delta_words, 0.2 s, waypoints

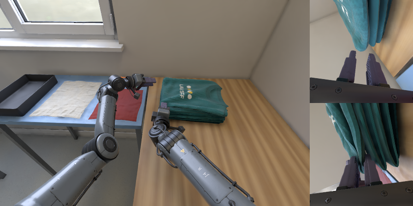R 43 475 513, 11 20 97, -15 97 -19, 17. L -16 443 685, 81 30 50, -49 81 32, 24. Base. Head 36 41. Camera 549, 0 66 75, 100 0 0

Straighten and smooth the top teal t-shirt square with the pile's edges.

R up 1 near 7 L right 0 B500500500 E500500
